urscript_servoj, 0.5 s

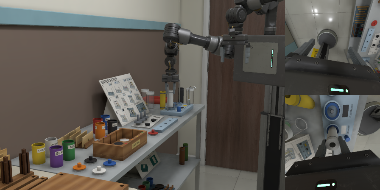R joints 108 22 105 121 63 3 -93, 259 -592 147, 0 0 -100, -66 75 0, 39. L joints 142 10 -116 105 -61 45 -160, 452 81 408, 0 0 -100, 26 -97 0, 110. Torso joints 804. Base. Camera 1800 1143 528, -59 -79 -17, -80 60 0
servoj([1.8828, 0.3855, 1.8319, 2.1110, 1.0987, 0.0598, -1.6286]) # right
rq_move(166) # right
servoj([2.4805, 0.1672, -2.0280, 1.8312, -1.0562, 0.7929, -2.7876]) # left
rq_move(0) # left
set_torso([0.804])
set_base([0.000, 0.000, 0.0000])

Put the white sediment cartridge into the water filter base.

servoj([1.8815, 0.3887, 1.8363, 2.1087, 1.0962, 0.0579, -1.6289]) # right
rq_move(138) # right
servoj([2.4816, 0.1665, -2.0282, 1.8295, -1.0569, 0.7952, -2.7889]) # left
set_torso([0.803])
set_base([0.000, 0.000, 0.0001])
